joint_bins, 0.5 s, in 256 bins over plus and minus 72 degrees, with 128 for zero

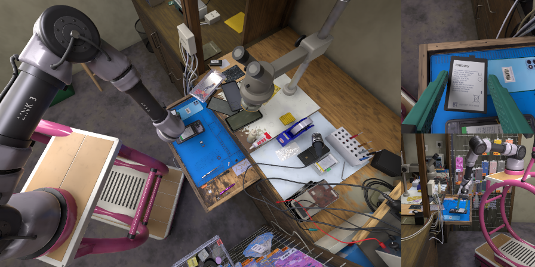R joints -83 74 -28 113 -37 -77 -144, 376 419 78, -36 54 -76, 83 55 0, 59. Camera 697 70 876, -18 33 -93, 97 24 -10

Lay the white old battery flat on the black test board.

129 117 128 134 142 142 141 152
